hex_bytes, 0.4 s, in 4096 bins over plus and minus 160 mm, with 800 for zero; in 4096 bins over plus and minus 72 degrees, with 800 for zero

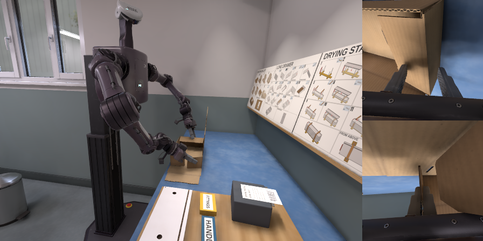R 78 390 794, 83 54 15, -17 -1 99, 2. L 95 366 1092, 29 83 -47, 32 38 87, 54. Base. Camera 437, 1 22 98, 100 -3 0

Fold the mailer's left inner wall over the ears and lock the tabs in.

800800800800800800FFF8218228936CF7A581994D800800800
